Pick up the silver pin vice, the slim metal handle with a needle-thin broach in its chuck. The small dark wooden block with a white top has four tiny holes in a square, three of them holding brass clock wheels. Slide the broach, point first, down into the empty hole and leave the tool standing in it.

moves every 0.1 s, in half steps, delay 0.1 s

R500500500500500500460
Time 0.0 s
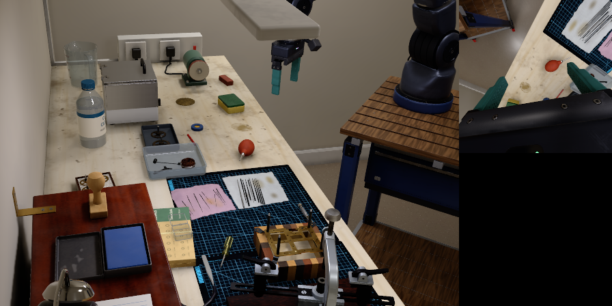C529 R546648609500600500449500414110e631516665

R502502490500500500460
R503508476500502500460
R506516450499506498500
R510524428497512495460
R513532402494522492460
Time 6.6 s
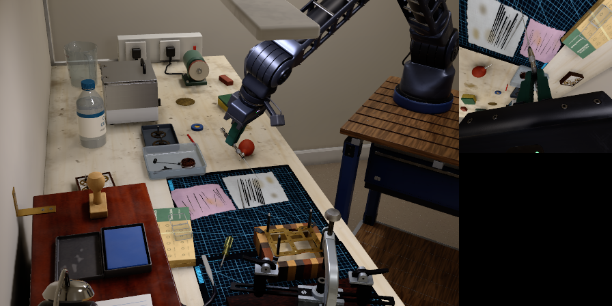C529 R503656543465591521449500414008e612559608

R403482511512462528500
R401484512510462529500
R400486510509462527500
R400486510507462528500
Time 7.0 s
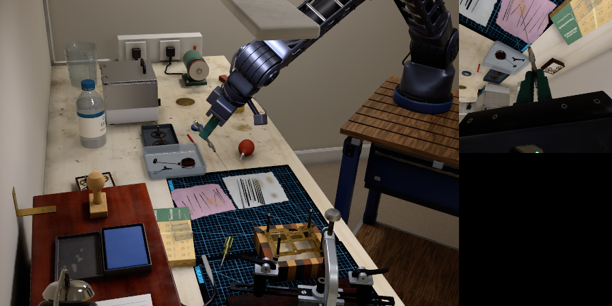C529 R487653544446583517470500405008e609561608

R402488509505462529500
R403488508504460530500
R405490508502460530500
R407492507501462529500
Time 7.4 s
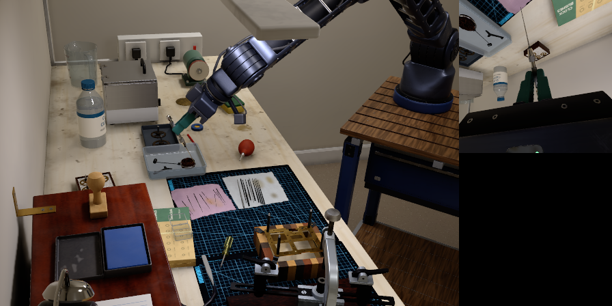C529 R470651546431572505492500400008e606563610

R409494506499462530500
R411496505497462529500
R416498502495460530500
R419498503494462528500
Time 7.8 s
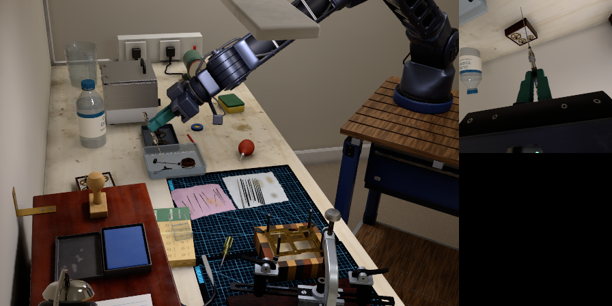C529 R454650546421560488515500401008e601567611

R423500503492462529500
R423502503491462527500
R423506503488460526500
R412516504489464523500
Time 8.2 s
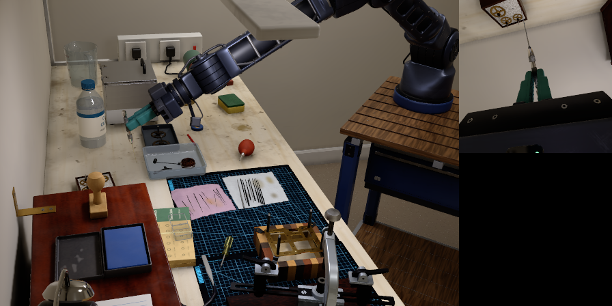C529 R441651547417546468536500407008e596574609

R405530508489468519500e429594507
R412544508493480513500e428596512
R433554509495488507500e441584512
R460550505
